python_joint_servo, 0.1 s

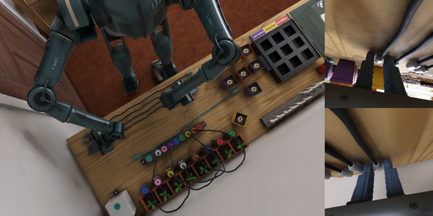R joints 91 41 -124 92 53 -93 -40, 500 -395 15, 15 -76 -64, 98 20 0, 17. L joints 94 5 -129 89 98 -101 2, 383 163 15, -16 74 -65, -98 -21 0, 15. Torso joints 369. Base. Camera 563 -92 1040, -13 7 -99, 34 94 2
right.servo_j([1.580, 0.709, -2.169, 1.597, 0.924, -1.624, -0.696])
right.gripper.move(0.017)
left.servo_j([1.647, 0.084, -2.247, 1.560, 1.717, -1.764, 0.043])
left.gripper.move(0.015)
torso.move(0.369)
base.move(0.000, 0.000, 0.000)

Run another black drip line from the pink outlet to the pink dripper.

right.servo_j([1.578, 0.708, -2.169, 1.595, 0.924, -1.620, -0.698])
right.gripper.move(0.000)
left.servo_j([1.644, 0.087, -2.247, 1.560, 1.717, -1.758, 0.038])
left.gripper.move(0.000)
